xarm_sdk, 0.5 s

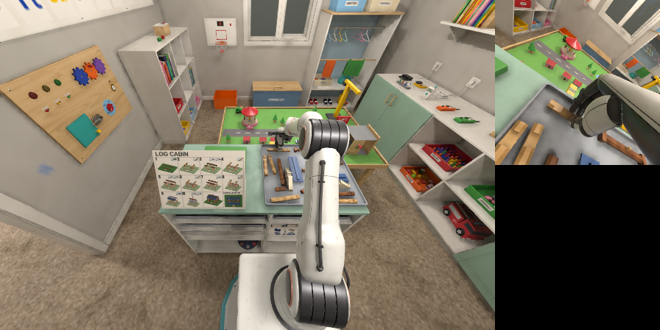R 836 -51 42, 0 0 -100, 100 -1 0, 8, tips 21 52 177, 34 81 178, 9 82 178, -14 58 94, -30 56 85. Base. Head 0 48. Camera 22 156 774, 67 0 -74, 0 -100 0
arm.set_servo_cartesian([835.7, -51.4, 42.0, 179.8, -0.1, 89.5])
arm.set_gripper_position(53)
arm.move_thumb(21.1, 51.7, 176.7)
arm.move_index(34.0, 81.2, 177.8)
arm.move_middle(9.0, 81.7, 178.2)
arm.move_ring(-14.1, 57.6, 93.6)
arm.move_little(-30.0, 55.5, 84.6)
base.move(0.0, 0.0, 0.0)
head.move(0.0, 47.9)

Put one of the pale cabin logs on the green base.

arm.set_servo_cartesian([826.4, -51.2, 41.2, 179.9, 0.0, 89.5])
arm.set_gripper_position(70)
arm.move_thumb(21.0, 49.5, 176.8)
arm.move_index(33.0, 83.3, 178.8)
arm.move_middle(8.9, 83.6, 178.2)
arm.move_little(-29.5, 55.6, 84.7)
base.move(0.0, -0.3, 0.0)
head.move(-0.1, 47.9)
